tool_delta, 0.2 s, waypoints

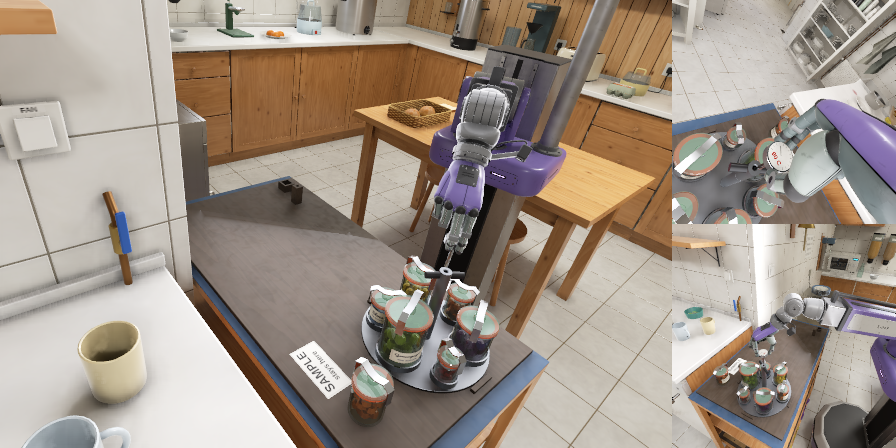R 263 405 619, 0 100 0, -32 0 -95, 33, tips 15 21 122, 24 69 124, 6 69 123, -8 28 64, -17 31 56. Base. Camera 674, 6 54 84, 99 -11 0

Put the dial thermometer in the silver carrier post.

R500501511500500500486t501516496i499490498m500493498r500500499l500500501 B500500500
